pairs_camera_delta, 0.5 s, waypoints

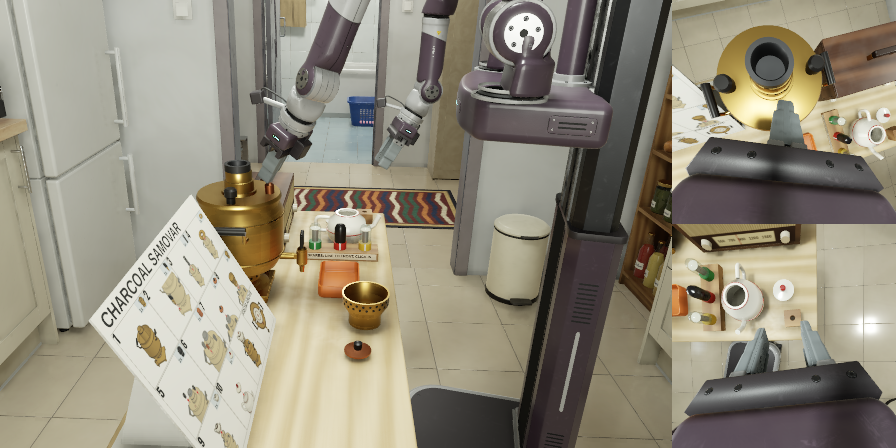R 129 -174 1527, -51 81 28, -11 -39 92, 46. L -140 -101 1121, -48 69 54, 46 -33 82, 0. Base. Camera 608, 2 -92 -38

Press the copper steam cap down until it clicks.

R: position x=+0 y=+0 z=+0 rotation rx=+0.0 ry=+0.0 rz=-0.1 | L: position x=+2 y=+13 z=+4 rotation rx=-0.1 ry=+0.1 rz=-0.4 grip=+1 | base forward=+0 left=+0 turn_left=+0.0
